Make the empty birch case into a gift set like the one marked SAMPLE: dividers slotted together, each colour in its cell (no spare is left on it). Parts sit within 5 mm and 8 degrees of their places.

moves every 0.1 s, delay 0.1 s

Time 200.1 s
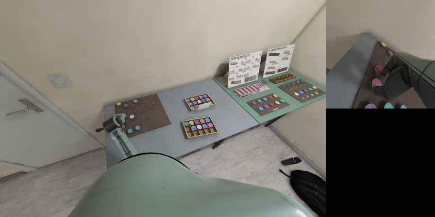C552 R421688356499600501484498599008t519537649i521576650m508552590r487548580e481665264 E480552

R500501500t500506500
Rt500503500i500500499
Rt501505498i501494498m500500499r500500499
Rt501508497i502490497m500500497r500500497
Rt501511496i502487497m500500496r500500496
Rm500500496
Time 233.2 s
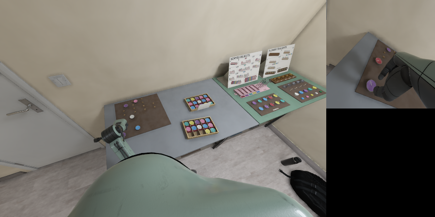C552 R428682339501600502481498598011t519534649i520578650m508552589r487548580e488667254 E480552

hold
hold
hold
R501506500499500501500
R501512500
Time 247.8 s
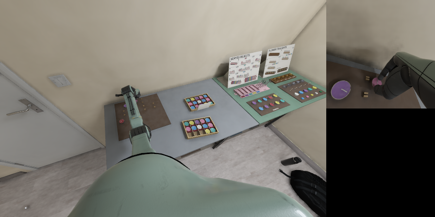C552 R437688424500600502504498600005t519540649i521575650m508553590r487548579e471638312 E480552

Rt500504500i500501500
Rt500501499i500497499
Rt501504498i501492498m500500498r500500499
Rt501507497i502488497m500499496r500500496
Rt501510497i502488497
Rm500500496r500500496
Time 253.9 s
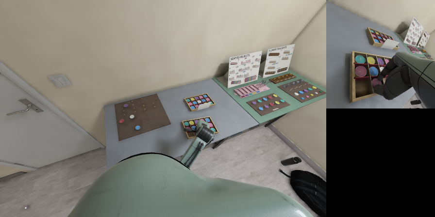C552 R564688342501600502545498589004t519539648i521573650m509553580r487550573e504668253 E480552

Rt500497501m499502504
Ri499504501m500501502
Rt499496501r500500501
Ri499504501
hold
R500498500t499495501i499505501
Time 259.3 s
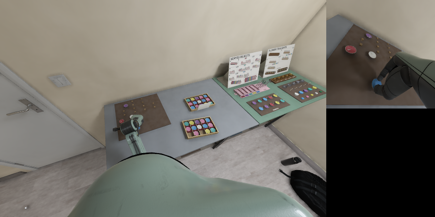C552 R452688353500600502504498600004t519539648i522572650m508553585r487549576e492668253 E480552

Rm500500496r500500497
Rm500500496r500500497
Rr500501497
Rm500500497r500501497
R500498500m500500497r500501497
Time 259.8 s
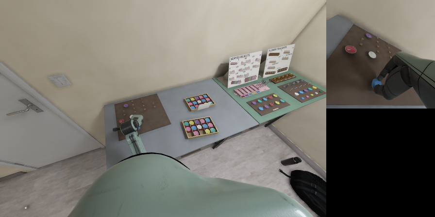C552 R452688353500600502504498600004t519539648i522572650m508553579r487549571e492668253 E480552

R500492500
R503486500500501500500m500501498r500501498
R508482499
R518482498500502500500
R531487496500504500500r500501499
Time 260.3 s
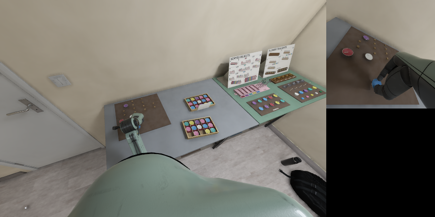C552 R454682353500600502505498600005t519539648i522572650m508554576r487551568e491668255 E480552

R542492494500505500500
R549496493499506500500
R551498493499507500500
R551499493500507499500
R551499493500506499500
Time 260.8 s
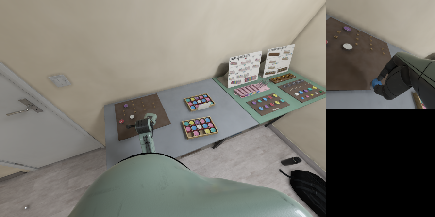C552 R479678350499600501516499599005t519539648i522572650m508554576r487551567e495668249 E480552

R552500493500506499500
R552501493500506499500
R552501493500506499500
R552500493500507499500
R551500493500507499500
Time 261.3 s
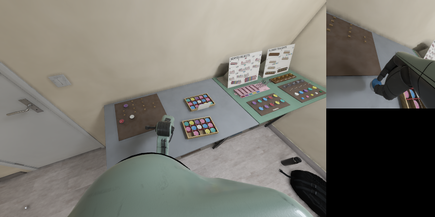C552 R508678346499600502527499596005t519539648i522572650m508554576r487551567e496668243 E480552

R551500493500506499500
R552500494500506498500
R552501494500507498500
R550501494499507499500
R545502494499506499500
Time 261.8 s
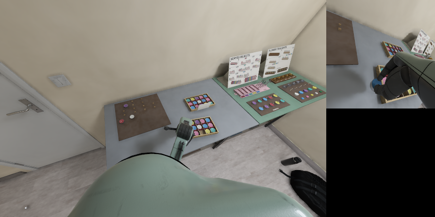C552 R536679341500600502539498592005t519539648i522572650m508554576r487551567e497668245 E480552

R538502495500504499500
R528502496500503499500
R518502498500503499500
R509503499
hold
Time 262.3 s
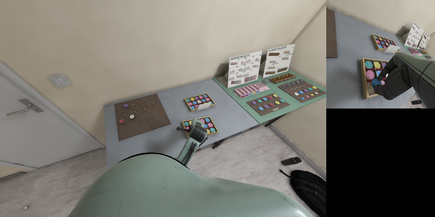C552 R553680339500600502545499589005t519539648i522572650m508554576r487551567e500668250 E480552

R500500500
hold
hold
R500503501500500499500
R500507501
R499512501
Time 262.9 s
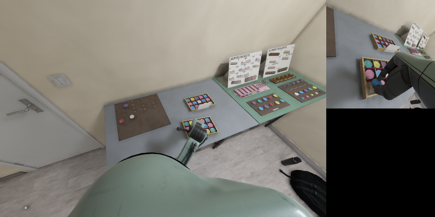C552 R553681339501600501545498589005t519539648i522572650m508554576r487551567e500668250 E480552

R500514500
R500513500
R500510500i501490497
R500506500t501507499i501493498m500500502r500499503
R500503500t501502500i500499499m500499504r500498506
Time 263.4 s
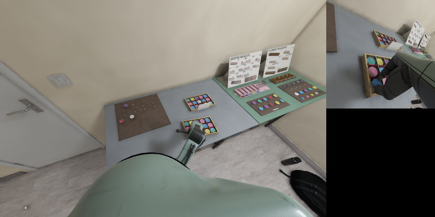C552 R553688340501600501545498589005t519539648i522572650m508554576r487551567e498668247 E480552

Rt500499500i499503500m500499511r500497511
Rt500498500m500499507r500498510
Rt500497500i499503500
R500501500i499504500m500500503
hold
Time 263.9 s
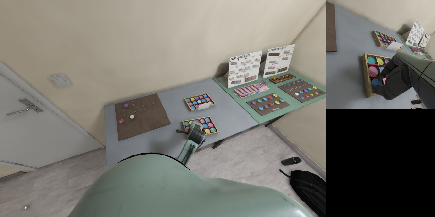C552 R553688340501600502545498589005t519539648i521573649m508553585r487548580e498668247 E480552

Rt500497500i499505501
Rt500496501m500500502
Rm500500502
Ri499505502
Rt499495501
Ri499506502
Rt499495501
hold
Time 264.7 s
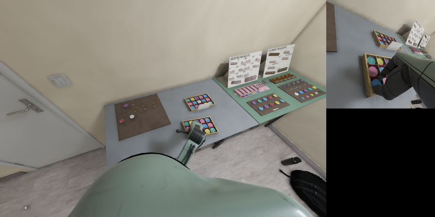C552 R553688340501600502545498589005t520539648i521574650m508553589r487548580e498668247 E480552

Rt499494501i499507501
R500499500
R500496500
R501489500t498494501i499506501
R502481499499500501500t498495501i499505501
R508478493499499503500t499498500i500501499
R516477485499499505500t500501499i500498499
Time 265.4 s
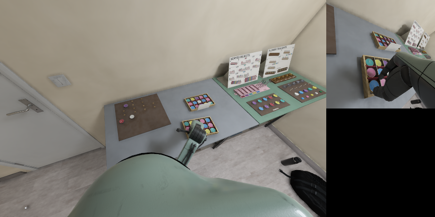C552 R553683339501600501545499589015t519533649i520580651m508553589r487548580e500668249 E480552

R525482476497499507500t501502499
R532488470497498508500i500498500
R537494465497498508500
R538498463497499508500t500501500
R538500463496499508500
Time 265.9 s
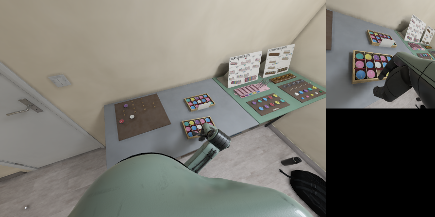C552 R569674323487599497542508591012t519534649i520578650m508553589r487548580e513666255 E480552

R539500463496498508500
R539501463496498508500
R530503472497499506500
R514502487
hold
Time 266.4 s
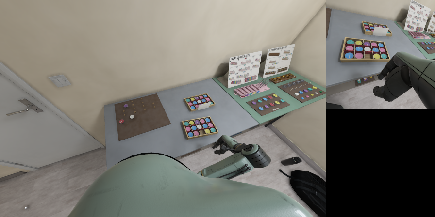C552 R586675306474596493538517591011t519535649i520578650m508553589r487548580e527663256 E480552

R499500501
hold
hold
hold
R506502497499501500500
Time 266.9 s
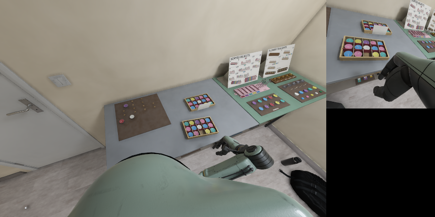C552 R587675305474596492538518591011t519535649i520578650m508553589r487548580e527663256 E480552

R513505493497503500500
R521508489496506500500
R527510485495508501500
R532511479493509501500
R535512474491509500500
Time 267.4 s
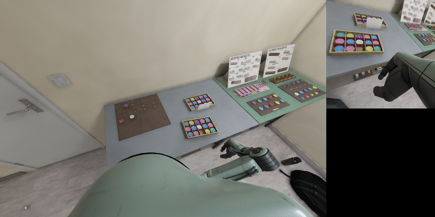C552 R596679300472595489545524586011t519535649i520578650m508553589r487548580e532661256 E480552

R535513471491510500500
R534513469491510500500
R533511467490509501500
R531510465489509501500
R529510464489509501500
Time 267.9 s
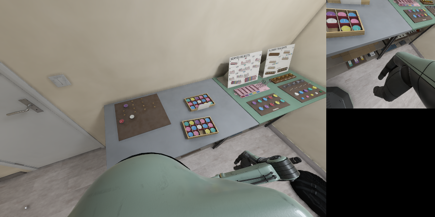C552 R614685283466591478558539571011t519535649i520578650m508553589r487548580e543656254 E480552

R527509462490509501500
R525508460490509501500
R523507458489508501500
R520506457489507501500
R518504457489507502500
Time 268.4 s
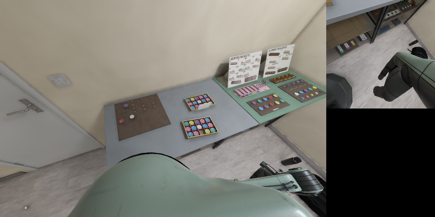C552 R628690261457584468567553552011t519535649i520578650m508553589r487548580e554650251 E480552

R516503455489507502500
R514502454489507502500
R511501454489506503500
R509499454489506504500
R507498459490505503500
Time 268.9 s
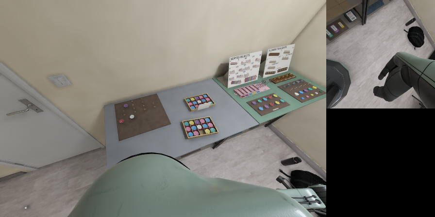C552 R637691233446573457569567528011t519535649i520578650m508553589r487548580e565641244 E480552

R505498465491504502500
R502498473493502502500
R501497482495501502500
R500499491
R500500497
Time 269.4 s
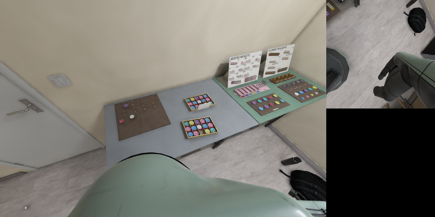C552 R638690218440564453566573515011t519535649i520578650m508553589r487548580e569638241 E480552

hold
hold
hold
B496500500
B490500500
B483500500
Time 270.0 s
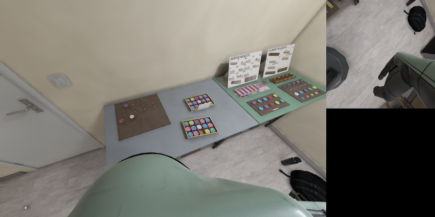C552 R638690217440564452566573515011t519535649i520578650m508553589r487548580e569638240 E480552

B477500501
B470500501
B464500501
B458500501
B453500501
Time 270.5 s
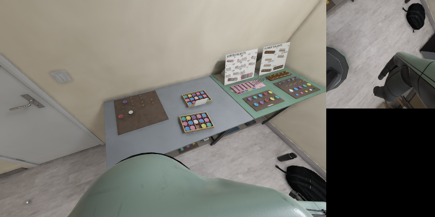C552 R638690217440564452566573515011t519535649i520578650m508553589r487548580e569638240 E480552

B449500501
B446500501
B442500501
B439500500
B438500500
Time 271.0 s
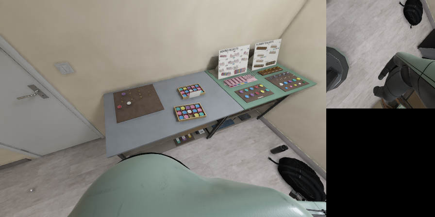C552 R638690217440564452566573515011t519535649i520578650m508553589r487548580e569638240 E480552

B437500500
B437500500
B438500500
B439500501
B441500501
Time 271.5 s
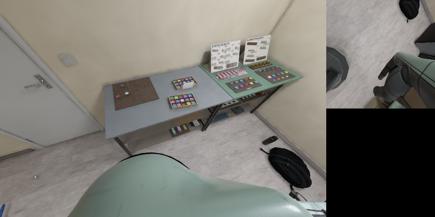C552 R638690218440564452566573515011t519535649i520578650m508553589r487548580e569638241 E480552

B445500500
B448500500
B453500500
B458500500
B463500500
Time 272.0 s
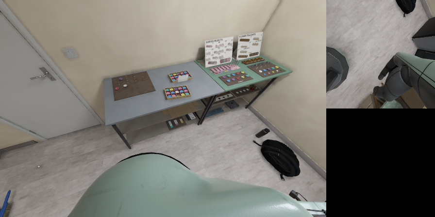C552 R638690218440564452566573515011t519535649i520578650m508553589r487548580e569638241 E480552

B469500500
B475500500
B482500500
B489500500
hold
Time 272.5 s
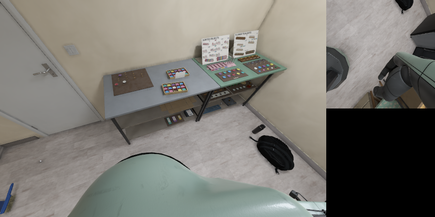C552 R638690218440564452566573515011t519535649i520578650m508553589r487548580e569638241 E480552

hold
hold
hold
hold
R500502507501498500500t500499500i500501500
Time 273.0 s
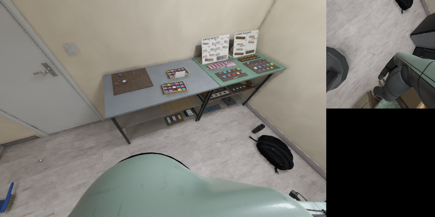C552 R638690217440564452566573515011t519535649i520578650m508553589r487548580e569638240 E480552

R500504517502497500500t500495500i499505499
R500507528503495500500t500492500i499508499
R499510535504493500500t500491500i499509500
R498512543505492500500
R496512548506491500500
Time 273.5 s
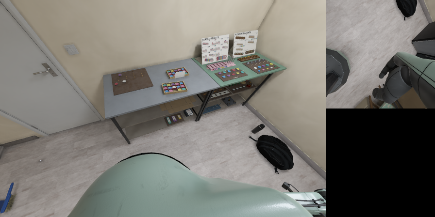C552 R638693229444566450565572523022t519528649i520585650m508553589r487548580e568639245 E480552

R494512551507490500500
R492512551507490500500
R490512550507491501500
R488512549507491501500
R485512549507491501500
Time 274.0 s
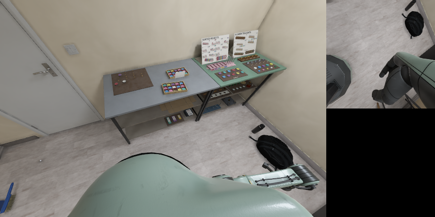C552 R635700256453572449558569543026t519525649i519588650m508553589r487548580e563642255 E480552

R483511549507491501500
R482510548506491502500
R480511547506491502500
R478511546507491502500
R476510546507491502500
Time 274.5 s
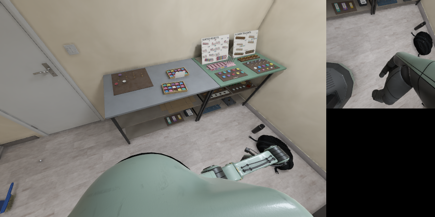C552 R626707283460576449547564560026t519525649i519588650m508553589r487548580e557646264 E480552

R474508545507491502500
R471509543507491502500
R470509542507492503500
R469508541507492503500
R467507539506491503500
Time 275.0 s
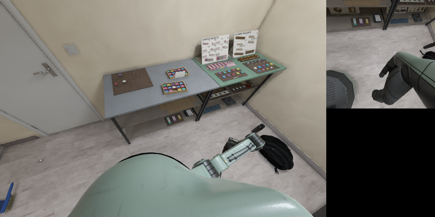C552 R612712309466581452532558575026t519525649i519588650m508553589r487548580e550649272 E480552

R465507538506491504500
R463507537507492504500
R461507535506492504500
R460506533506491504500
R459506532506491504500
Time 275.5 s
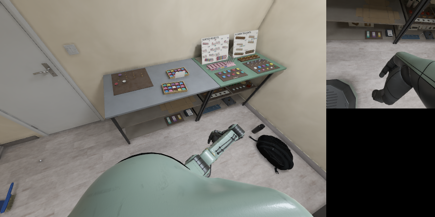C552 R592716330468584456514550585026t519525649i519588650m508553589r487548580e541652277 E480552

R458506530506492505500
R457505528506492505500
R455504526506492505500
R454504524506492505500
R453504522505492505500
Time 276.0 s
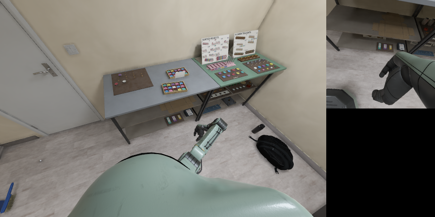C552 R568719347469586459496541591026t519525649i519588650m508553589r487548580e532655281 E480552

R452503520505492506500
R451503518505492506500
R451502516505492506500
R450502513505492507500
R449502511505492507500
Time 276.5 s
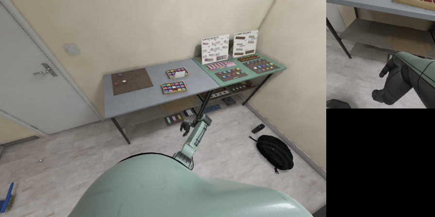C552 R541721358467586462477532592026t519525649i519588650m508553589r487548580e523657282 E480552

R449501509504492506500
R448500507504492507500
R448500504504492507500
R448499502503492507500
R448499499503492508500
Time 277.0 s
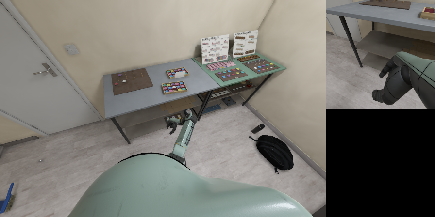C552 R512721363463585463459521589026t519525649i519588650m508553589r487548580e514660281 E480552

R448499497503493508500
R449498495503493508500
R449498493502492508500
R449497490502492508500
R451497488502493508500
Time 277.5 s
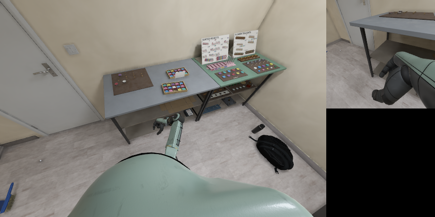C552 R483720361458582460443510581026t519525649i519588650m508553589r487548580e506662279 E480552

R457497487501494507500
R464497488501494506500
R473498490501496505500
R481499493500497504500
R490499496
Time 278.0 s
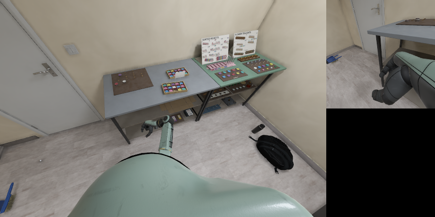C552 R460719354454578457433501574026t519525649i519588650m508553589r487548580e500664275 E480552

hold
hold
hold
B500500502
B500500507
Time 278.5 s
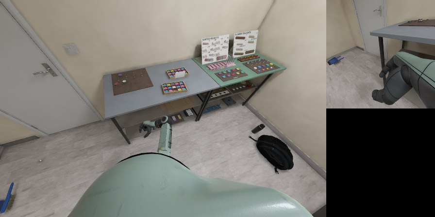C552 R458718353453577456432500573026t519525649i519588650m508553589r487548580e500664274 E480552

B500500514
B500500521
B500500528
R499500500 B500500535
B500500541
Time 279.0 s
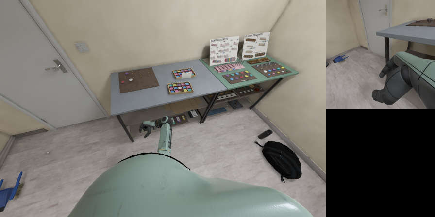C552 R458718353453577456432500573026t519525649i519588650m508553589r487548580e500664274 E480552

B500500546
B500500551
B500500555
B500500559
B500500562
